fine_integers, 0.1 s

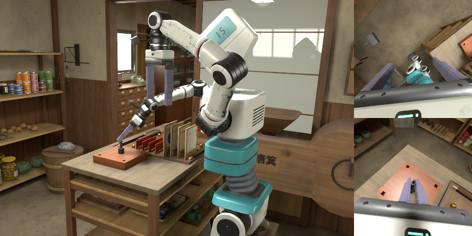R 645 64 121, 55 34 -77, 52 -85 -1, 13. L 180 400 431, 0 0 -100, 87 -50 0, 128. Base. Camera -406 1291 604, 48 -85 -22, -86 -50 3
64467,6421,12060,-26830,-7492,-9741,1308,17965,39967,43121,27187,15672,-33,12800,0,0,0

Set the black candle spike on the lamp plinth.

64375,6381,11660,-26837,-7495,-9748,6,17935,39970,43117,27183,15673,-28,12800,0,0,0
